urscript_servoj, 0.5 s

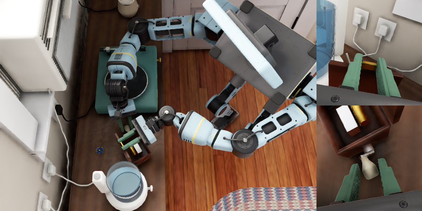R joints 114 54 -73 89 -85 67 -29, 643 -269 46, 25 44 -87, 86 -51 -1, 30. L joints 121 -11 -90 64 0 -60 -92, 725 -187 158, 95 -27 -15, -27 -96 0, 23. Torso joints 191. Camera 931 252 1406, -30 -33 -90, -70 72 -2
servoj([1.9947, 0.9378, -1.2801, 1.5481, -1.4823, 1.1722, -0.4986]) # right
rq_move(185) # right
servoj([2.1039, -0.1958, -1.5779, 1.1165, -0.0057, -1.0429, -1.6063]) # left
rq_move(201) # left
set_torso([0.191])

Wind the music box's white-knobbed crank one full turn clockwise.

servoj([2.0370, 0.8671, -1.3391, 1.5002, -1.5609, 1.2806, -0.4374]) # right
servoj([2.0994, -0.2013, -1.5812, 1.1027, -0.0026, -1.0330, -1.6071]) # left
rq_move(255) # left
